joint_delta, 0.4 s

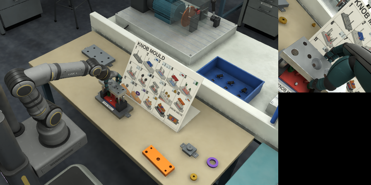R joints -11 -23 -22 133 -3 32 -9, 396 -48 140, 0 0 -100, 100 -1 0, 50, tips 13 8 105, 18 70 105, 3 71 105. Torso joints 487. Base. Camera -245 -883 1151, 49 50 -71, 71 -70 0

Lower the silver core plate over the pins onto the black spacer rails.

R495508491505508491492486t503535491i500476495m500487497 B500500500
